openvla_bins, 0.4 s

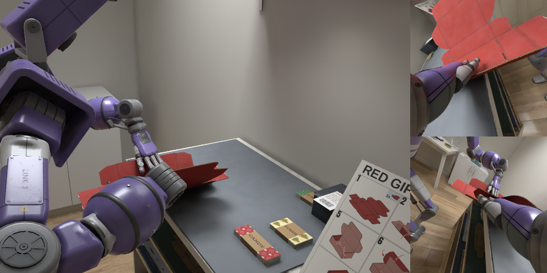R -133 214 889, -6 87 49, -26 -49 83, 28, tips 55 104 74, 27 143 97, 4 150 106, -17 142 101. L -215 122 1260, -8 89 44, -66 -38 65, 29, tips 56 -104 74, 27 -143 97, 4 -153 102, -18 -145 97. Base. Camera 1411, 2 -93 -37

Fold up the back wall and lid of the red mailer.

130 121 163 120 127 126 75 128 128 128 128 128 128 128 128 128 128 128 128 128 128 128 128 128 128 39 128 128 128 128 128 128 128 128 128 128 128 128 128 128 128
